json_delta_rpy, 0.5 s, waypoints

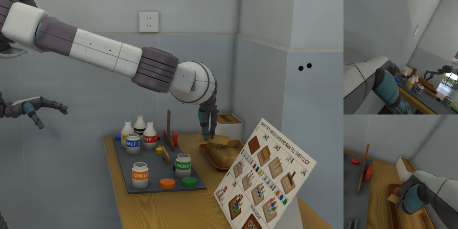R 785 -370 97, 4 1 -100, 92 40 4, 1, tips 21 47 153, 34 68 155, 9 70 154. L 373 115 140, 35 -85 -38, -92 -25 -29, 119, tips 21 14 152, 30 -130 154, 6 -130 154. Base. Camera -662 -1641 672, 68 69 -25, 72 -69 2

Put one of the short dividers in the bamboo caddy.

{"right": {"position": {"x": 65.6, "y": -35.9, "z": -0.9}, "rotation": {"roll": 0.4, "pitch": -0.3, "yaw": 34.2}, "grip": 0.00, "thumb": {"thumb_x": 1.3, "thumb_y": 11.3, "thumb_z": -3.4}, "index": {"index_x": -1.1, "index_y": -6.2, "index_z": -2.0}, "middle": {"middle_x": -0.6, "middle_y": -4.2, "middle_z": -1.8}}, "left": {"position": {"x": 0.0, "y": 0.0, "z": -0.1}, "index": {"index_x": 0.0, "index_y": 0.1, "index_z": 0.0}, "middle": {"middle_x": 0.0, "middle_y": 0.1, "middle_z": 0.0}}, "base": {"forward": -0.1, "left": -0.1, "turn_left": 0.0}}
